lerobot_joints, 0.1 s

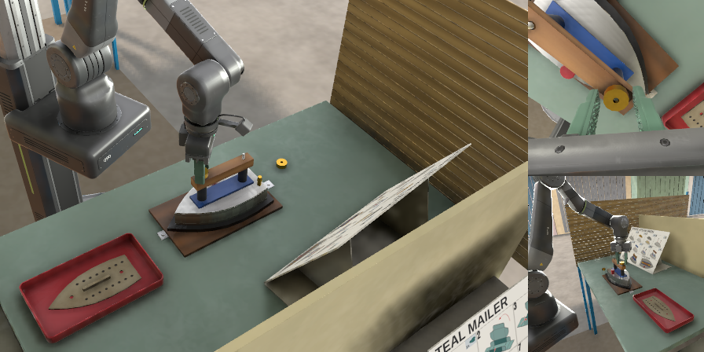R joints 9 30 89 0 62 -31, 507 -136 148, 0 0 -100, 38 -93 0, 37. Torso joints 460. Base. Camera 1009 -903 1036, -30 65 -70, 87 48 7
{"j1.pos": 8.9, "j2.pos": 29.7, "j3.pos": 88.9, "j4.pos": 0.1, "j5.pos": 61.5, "j6.pos": -31.3, "grip.pos": 34, "t1.pos": 460.2, "forward.pos": 0.0, "left.pos": 0.0, "turn_left.pos": 0.0}

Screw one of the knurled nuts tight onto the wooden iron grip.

{"j1.pos": 9.0, "j2.pos": 29.6, "j3.pos": 89.1, "j4.pos": 0.2, "j5.pos": 61.2, "j6.pos": -58.9, "grip.pos": 34, "t1.pos": 460.2, "forward.pos": 0.0, "left.pos": 0.0, "turn_left.pos": 0.0}
